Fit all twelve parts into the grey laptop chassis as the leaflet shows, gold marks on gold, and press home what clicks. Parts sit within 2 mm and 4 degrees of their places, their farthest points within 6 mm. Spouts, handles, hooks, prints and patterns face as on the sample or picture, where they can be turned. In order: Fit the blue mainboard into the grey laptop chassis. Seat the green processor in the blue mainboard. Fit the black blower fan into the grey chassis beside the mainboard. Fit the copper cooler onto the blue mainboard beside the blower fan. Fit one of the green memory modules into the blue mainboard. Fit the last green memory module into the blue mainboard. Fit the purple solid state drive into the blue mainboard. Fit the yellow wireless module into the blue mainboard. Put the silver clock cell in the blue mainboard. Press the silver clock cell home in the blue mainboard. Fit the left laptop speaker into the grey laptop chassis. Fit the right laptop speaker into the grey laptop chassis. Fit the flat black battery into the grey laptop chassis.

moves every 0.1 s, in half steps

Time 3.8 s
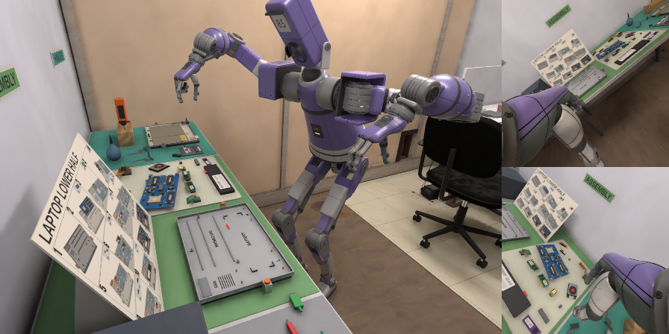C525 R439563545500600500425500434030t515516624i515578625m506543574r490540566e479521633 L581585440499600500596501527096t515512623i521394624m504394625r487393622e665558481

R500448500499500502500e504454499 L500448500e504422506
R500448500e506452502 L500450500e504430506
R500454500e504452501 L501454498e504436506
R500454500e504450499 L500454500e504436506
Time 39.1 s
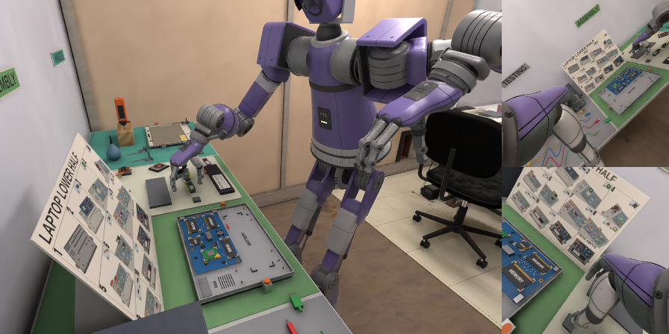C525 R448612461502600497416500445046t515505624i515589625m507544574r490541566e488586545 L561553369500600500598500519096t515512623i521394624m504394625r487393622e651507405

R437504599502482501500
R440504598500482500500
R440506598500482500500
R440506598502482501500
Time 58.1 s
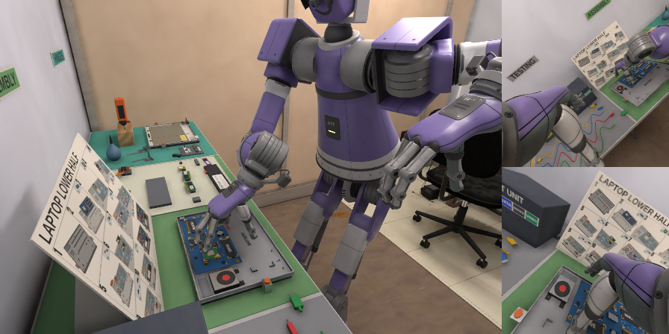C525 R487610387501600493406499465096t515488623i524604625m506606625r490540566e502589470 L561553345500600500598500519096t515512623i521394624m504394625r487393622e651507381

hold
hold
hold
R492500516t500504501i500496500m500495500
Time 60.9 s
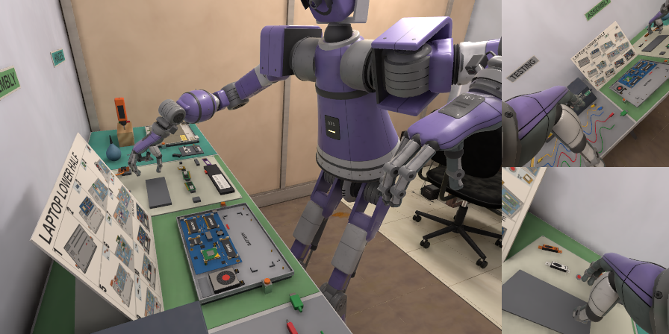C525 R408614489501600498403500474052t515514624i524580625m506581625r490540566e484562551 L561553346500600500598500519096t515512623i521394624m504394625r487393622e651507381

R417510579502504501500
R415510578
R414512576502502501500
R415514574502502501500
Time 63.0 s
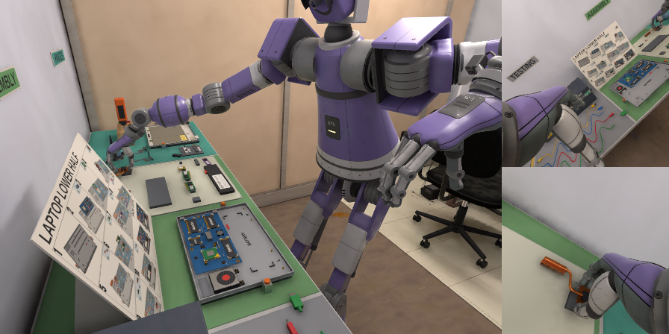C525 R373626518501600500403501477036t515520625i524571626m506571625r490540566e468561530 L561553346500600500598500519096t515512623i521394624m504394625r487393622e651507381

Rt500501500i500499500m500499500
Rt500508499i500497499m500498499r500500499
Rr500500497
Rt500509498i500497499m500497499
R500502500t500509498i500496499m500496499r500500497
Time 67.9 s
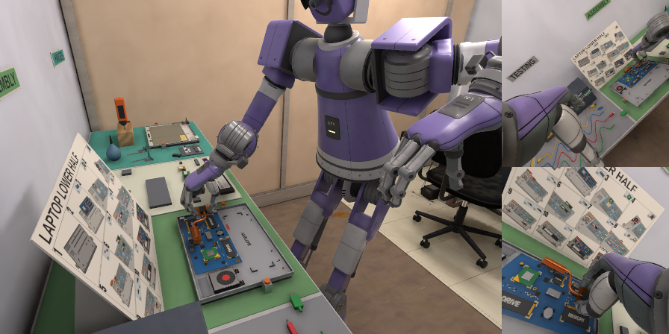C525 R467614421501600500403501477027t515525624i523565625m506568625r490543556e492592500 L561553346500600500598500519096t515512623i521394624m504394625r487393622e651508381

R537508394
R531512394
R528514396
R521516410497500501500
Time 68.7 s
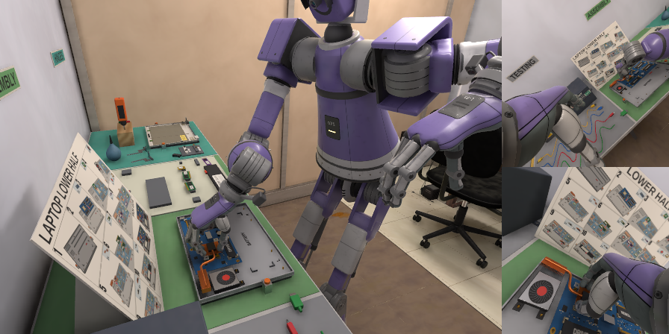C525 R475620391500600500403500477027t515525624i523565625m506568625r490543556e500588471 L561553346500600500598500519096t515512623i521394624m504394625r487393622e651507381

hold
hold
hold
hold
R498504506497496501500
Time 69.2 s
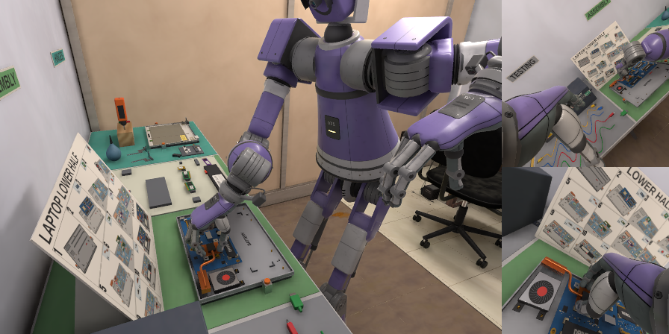C525 R475620392500600499403500477027t515525624i523565625m506568625r490543556e500589472 L561553346500600500598500519096t515512623i521394624m504394625r487393622e651507381

R494506511497494501500
R494510511
R499512504e492500510
R502514501e496500505
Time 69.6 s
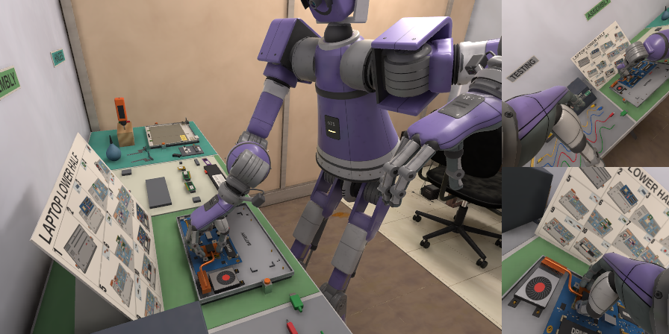C525 R474622393500600499403499474027t515525624i523565625m506568625r490543556e499589475 L561553346500600500598500519096t515512623i521394624m504394625r487393622e651507381

R500510500
R500508500
R500508500
R500506500
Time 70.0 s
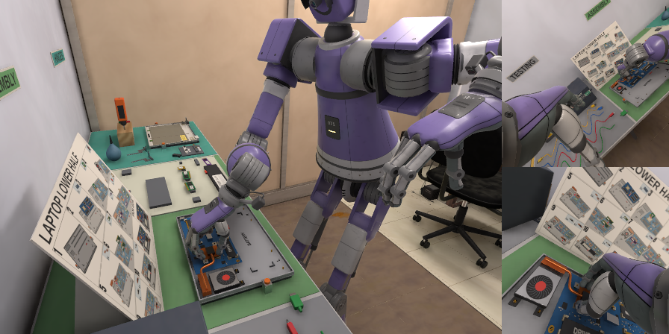C525 R474624393500600498403499475027t515525624i523565625m506568625r490543556e499589475 L561553346500600500598500519096t515512623i521394624m504394625r487393622e651507381

R500506500
hold
R500506500
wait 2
R500510500
R500514500
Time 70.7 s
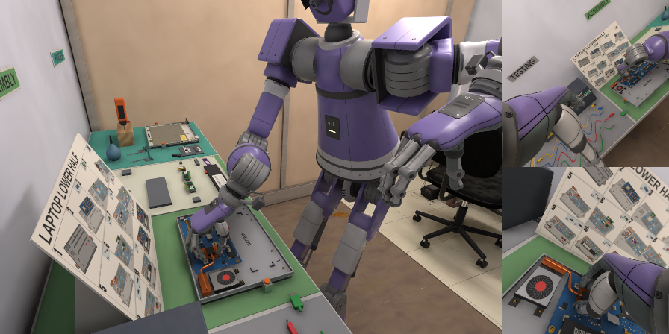C525 R474624393500600498403499475027t515525624i523565625m506568624r490543556e499589475 L561553346500600500598500519096t515512623i521394624m504394625r487393622e651507381

R500518500
R500522500
R500526500
R499530502
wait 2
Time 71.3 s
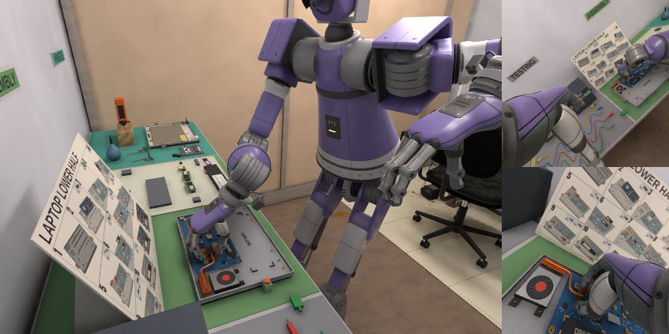C525 R474624393500600497403499475026t514525623i522565625m506567624r490543556e500590475 L561553346500600500598500519096t515512623i521394624m504394625r487393622e651507381

R500520500
R500512500t502512498i501498499m500497499r500500502
R500506500502498501500t501502500i501505500m501503501r500499505
R500500500t500495501i501509501m501507501r500499505
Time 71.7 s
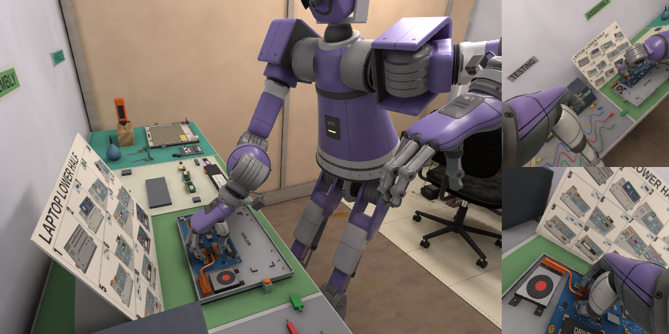C525 R474624393500600498403500474027t515525624i523567625m506568624r490542560e500590475 L561553346500600500598500519096t515512623i521394624m504394625r487393622e651507381

R500496500t500493501i501510501m500508502r500499506
R500490500t500492501m500506501r500499505
R500482500t500494500m500502500r500499504
R500476500t500499500i500500499r500499502
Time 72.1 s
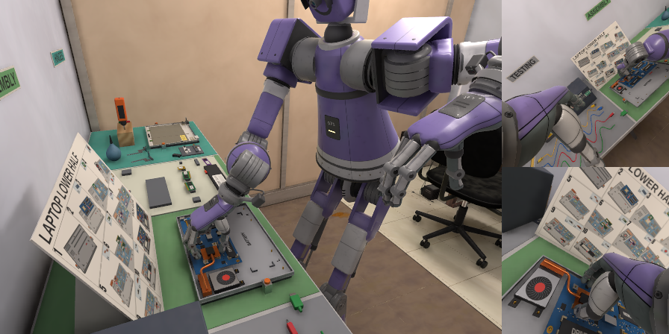C525 R474621393500600498403499474043t515517624i524575626m506575625r490541566e499589475 L561553346500600500598500519096t515512623i521394624m504394625r487393622e651507381

R500474500i500499500
R500476500
R500484500t500501500
hold
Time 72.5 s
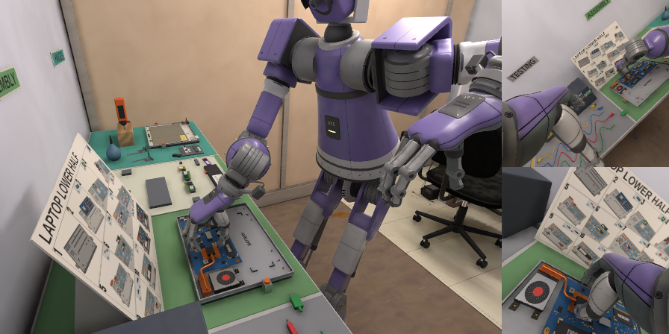C525 R474617393500600498403499474041t515518624i524575626m506575625r490540566e499589474 L561553346500600500598500519096t515512623i521394624m504394625r487393622e651507381

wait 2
Rt500499500i500502500m500499500
Rt500493501i498510501m499491497
Rt500482501i496518501m499475479
Rt501477500i495524499m499470459
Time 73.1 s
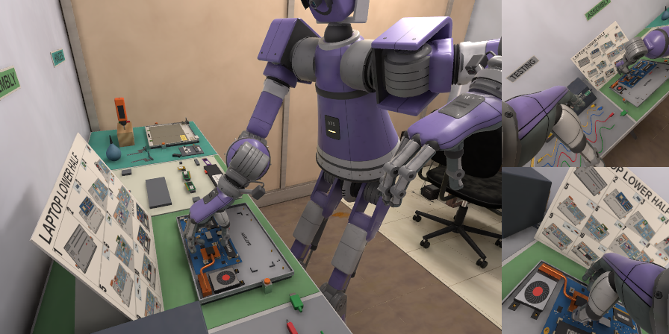C525 R474617393500600498403499474050t515507626i521589627m506556612r490540566e499589474 L561553346500600500598500519096t515512623i521394624m504394625r487393622e651507381

Rt500477497i494520497m500480459
Rt500485497i495513497m500494474
Rm501498491
Rm501500495
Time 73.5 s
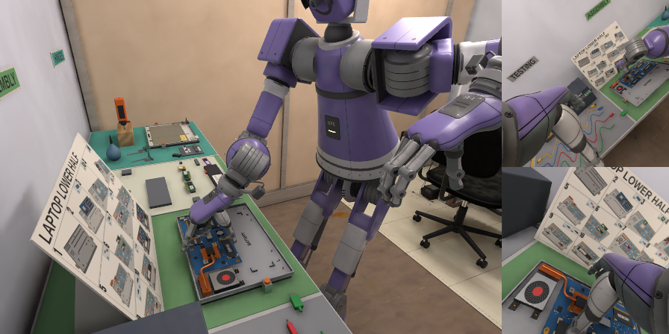C525 R474617393500600498403499474071t515488623i515606624m506543578r490540566e499589474 L561553346500600500598500519096t515512623i521394624m504394625r487393622e651507381

hold
R497496508t500511502i500495502
R495488521t500517502i500489502m500500499
R487484542500498500500t500516501i500489501e481504536
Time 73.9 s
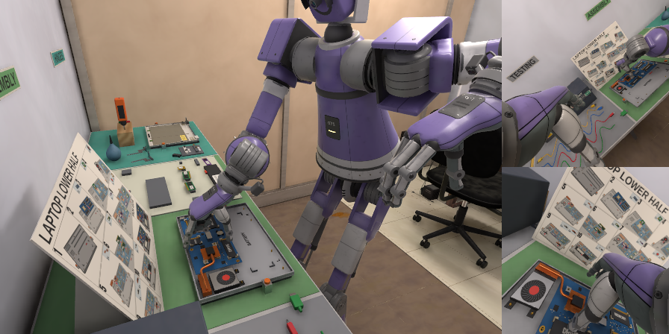C525 R474616396500600498403499474055t515500625i515597626m506543575r490540566e498589475 L561553346500600500598500519096t515512623i521394624m504394625r487393622e651507381

R479484567500496500500t500511500i500488500e474508561
R474486586t500510500i500489500e474510580
R470490597500496500500t500513500i500488500
R470494604503494499500t500512500i500488500
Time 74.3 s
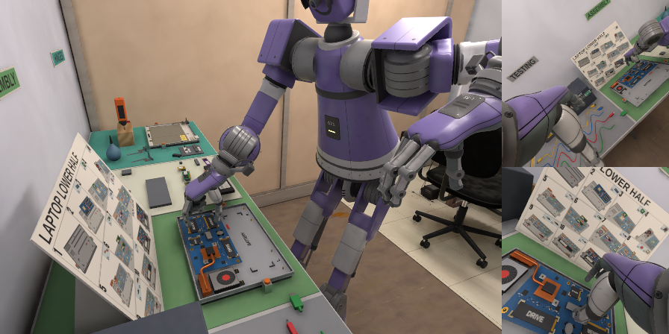C525 R468613414499600498404499471034t515514625i515583626m506543574r490540566e493591490 L561553346500600500598500519096t515512623i521394624m504394625r487393622e651507381

R467496605503494499500t500503500i500489500
R468498603t500501500i499495500
R468500603500496500500t500502500i500496500e486480612
R470502604502496501500
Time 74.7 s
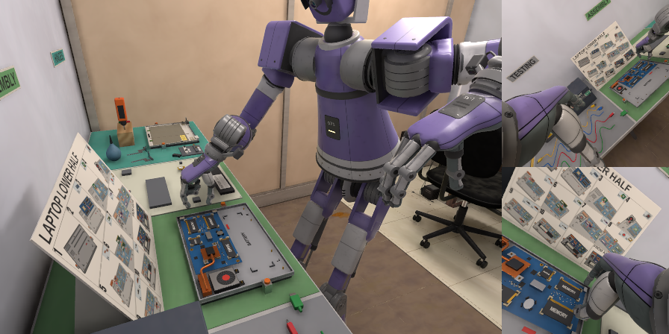C525 R461613435500600498405499468026t515518625i515575626m506543574r490540566e490589512 L561553346500600500598500519096t515512623i521394624m504394625r487393622e651507381

R467502605502494501500t500502499i500496499
R467504605t501506499i501492499m500500498r500500498
R467506605501496498500t500501500i500501500m499500500r499500500
R469510606501496498500m500500501r500500501e503426618
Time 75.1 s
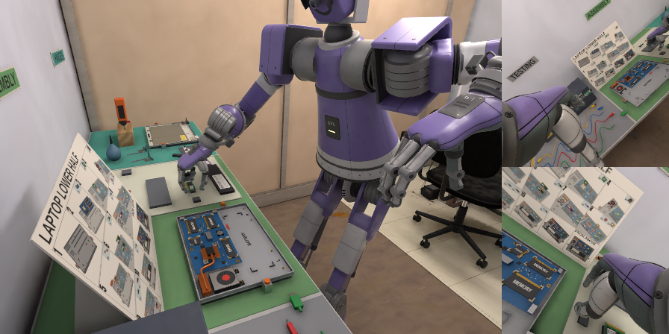C525 R454614457500600499407500464020t515522624i516571625m506543574r490540565e490580537 L561553346500600500598500519096t515512623i521394624m504394625r487393622e651507381

R467512605500494500500m500500501r500500501
R468514603t500499500
R468518603502496501500
R471522594502496501500
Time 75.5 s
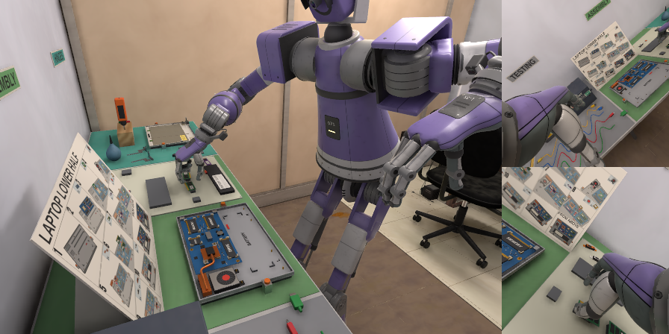C525 R448617478500600500408500461023t515520624i515574625m506543574r490540566e491560558 L561553346500600500598500519096t515512623i521394624m504394625r487393622e651507381

R479524571500496500500
R487526548
R493522527
R496514511502500501500
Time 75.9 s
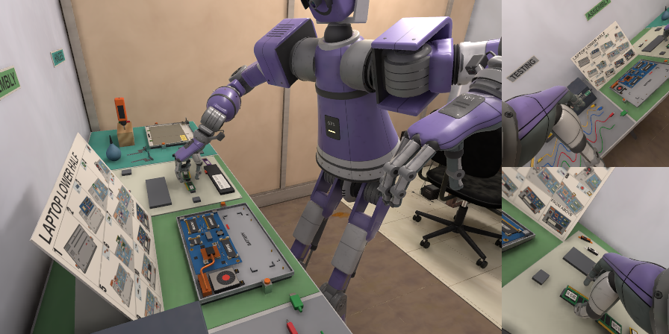C525 R445621486500600499408500460023t515520624i515574625m506543574r490540566e493550565 L561553346500600500598500519096t515512623i521394624m504394625r487393622e651507381

hold
R500502500
hold
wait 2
R500510500t500505500i500495500
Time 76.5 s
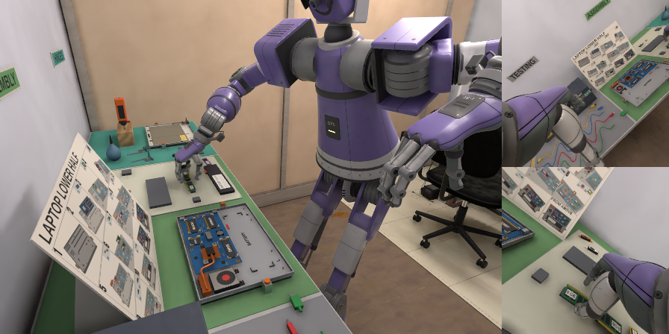C525 R445622487500600500408500460023t515520624i515574625m506543574r490540566e493551565 L561553346500600500598500519096t515512623i521394624m504394625r487393622e651507381

R499518497
R499522497t500505500
R501518498t500504500i500495500
R502514501t500504500
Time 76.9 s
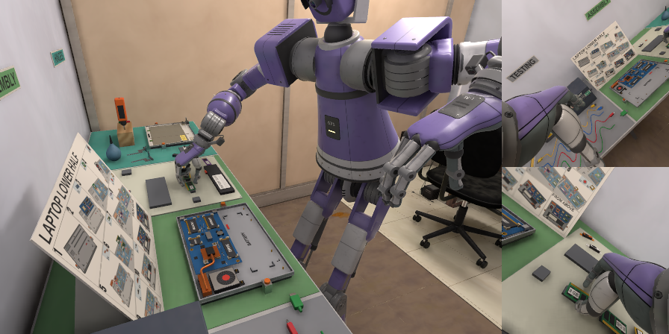C525 R445625486500600500408500460015t515526624i516569625m506543574r490540566e494554564 L561553346500600500598500519096t515512623i521394624m504394625r487393622e651507381

Rt500504500i500495500
R500502500t500504500i500495500
Rt500501500i500499500
R500502500t500505498i500495498m500500499r500500499
Rt500507498i500494498m500500497r500500497
Rt500508498i500493498
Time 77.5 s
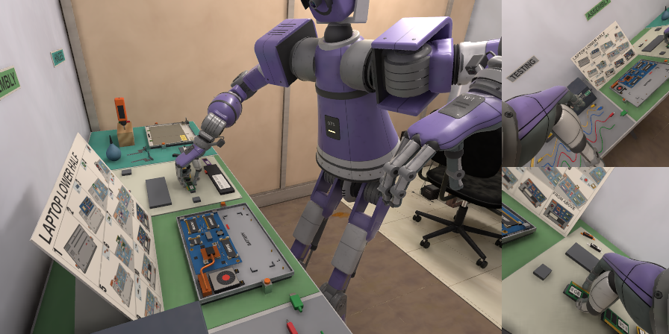C525 R445626486500600500408500460009t515529624i515564625m506543573r490540565e494555563 L561553346500600500598500519096t515512623i521394624m504394625r487393622e651507381

Rm500500497r500500497
R499500502i501494499m500500497r500501497
Rt501507498i501493498m500500497
R500500500t501508498i502491498m500500497r500501498
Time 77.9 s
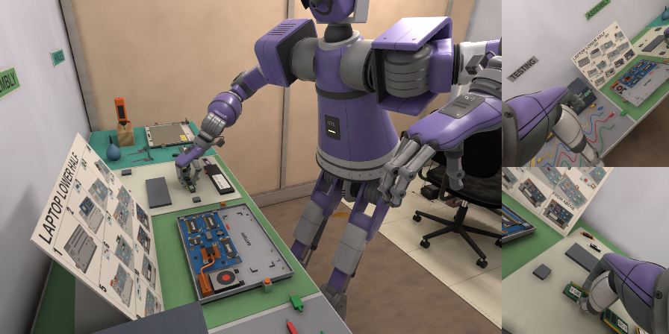C525 R445626486500600500408500460006t515531624i515562625m506544569r490541561e494555564 L561553346500600500598500519096t515512623i521394624m504394625r487393622e651507381

Rt501509498i501491498m500500497r500501498
Rt501508498i501492498m500500497r500501497
Rt501509497i501491497m500500497
R500502500r500501497
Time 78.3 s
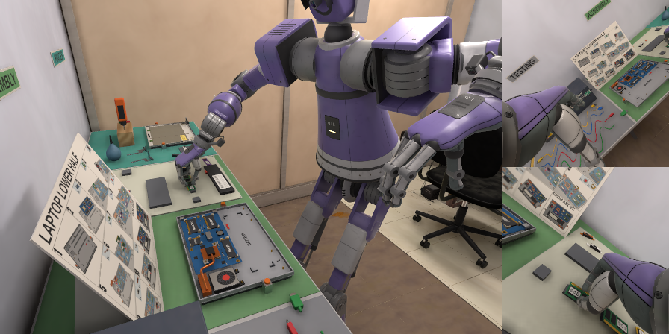C525 R445626486500600500408500460004t515533623i516560625m507544566r490542558e494555564 L561553346500600500598500519096t515512623i521394624m504394625r487393622e651507381

R500496500m500501498
R501490498
R502476494e487480502
R507464486
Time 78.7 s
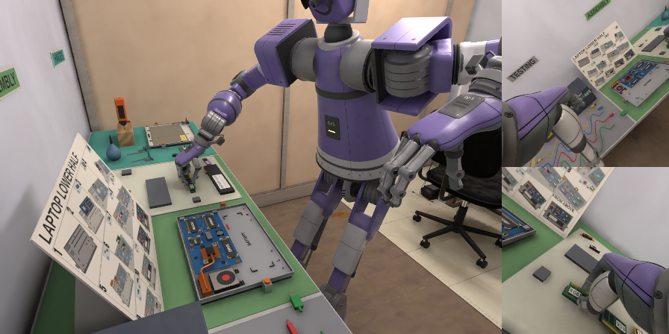C525 R445624486500600500408500460004t515533623i516560625m507545564r490543556e493553564 L561553346500600500598500519096t515512623i521394624m504394625r487393622e651507381

R518458462
R528456438498500499500
R536462415496502499500
R542472407
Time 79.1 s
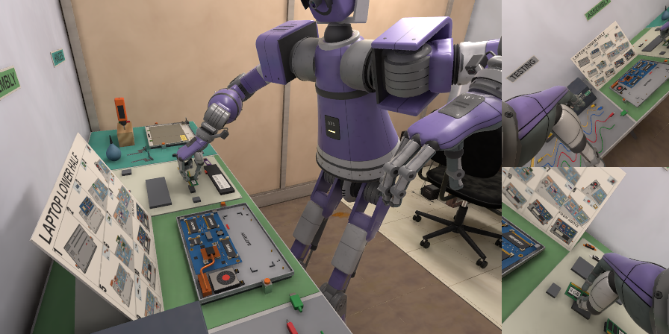C525 R450615475500600499408500461004t515533623i516560625m507545564r490543556e491560559 L561553346500600500598500519096t515512623i521394624m504394625r487393622e651507381

R544482399497502497500
R544490399497502497500
R545498397496502499500
R546504395496502499500
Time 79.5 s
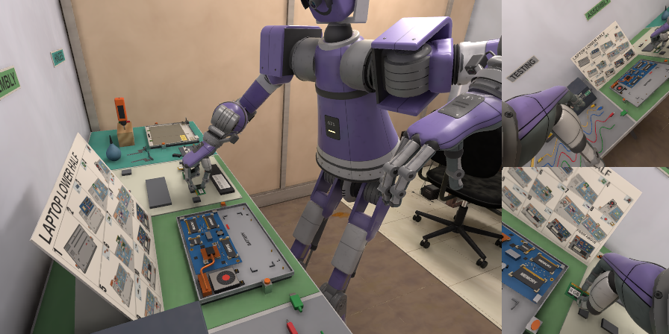C525 R460613454501600497407500462004t515533623i516560625m507545564r490543556e491580539 L561553346500600500598500519096t515512623i521394624m504394625r487393622e651507381

R544512399496502499500
R543520403496502499500e512548400
R536530422e514532424
R526534444498502499500e516522448
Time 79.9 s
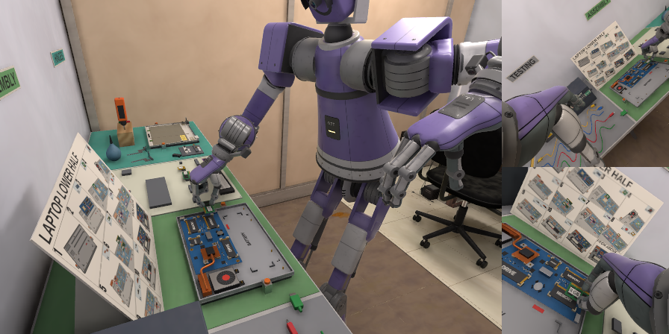C525 R468617435502600495407500463004t515533623i516560625m507545564r490543556e493590519 L561553346500600500598500519096t515512623i521394624m504394625r487393622e651507381

R516530467
R505520487
R501510498
hold
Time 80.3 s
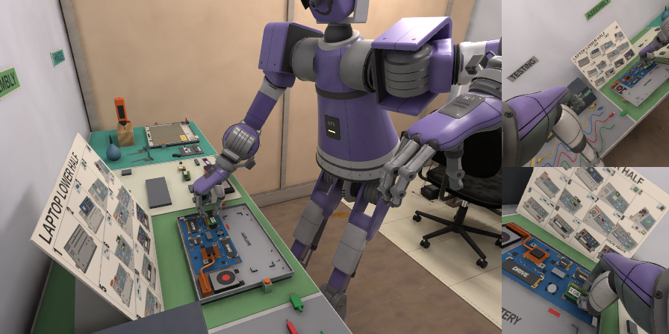C525 R470621430502600494407500464004t515533623i516560625m507545564r490543556e496592515 L561553346500600500598500519096t515512623i521394624m504394625r487393622e651507381

hold
hold
hold
R497504503499500502500
R497506503499498504500
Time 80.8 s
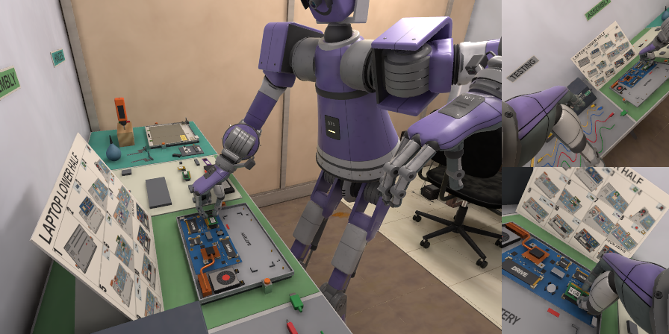C525 R470622431502600494407499464004t515533623i516560625m507545564r490543556e496592516 L561553346500600500598500519096t515512623i521394624m504394625r487393622e651507381

R497506503
R499506502
R500508500
R500508500
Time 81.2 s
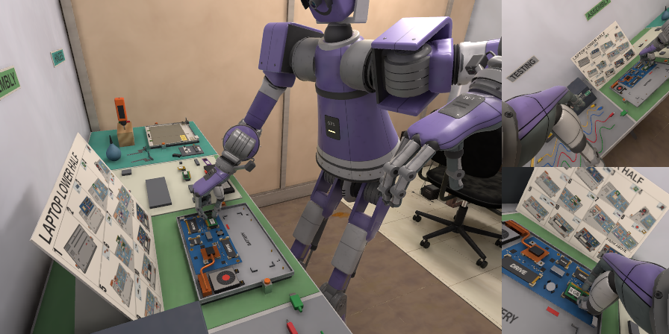C525 R470623431501600494407498463004t515533623i516560625m507545564r490543556e496592517 L561553346500600500598500519096t515512623i521394624m504394625r487393622e651507381

R500508500
R500510500
R500508500
R500506500
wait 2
R500512500
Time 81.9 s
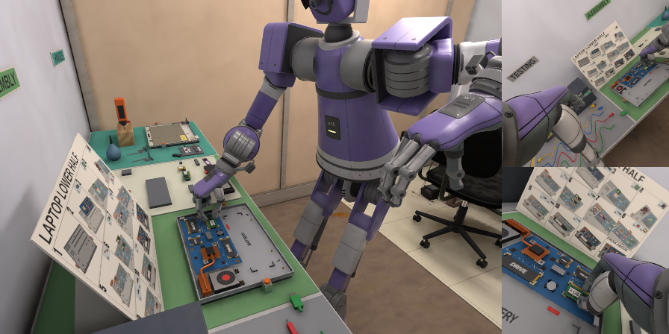C525 R470624431501600493407498463004t516533623i516560624m507545564r490543556e496592517 L561553346500600500598500519096t515512623i521394624m504394625r487393622e651507381

R500518500
R500522500
R500528500
R500530500
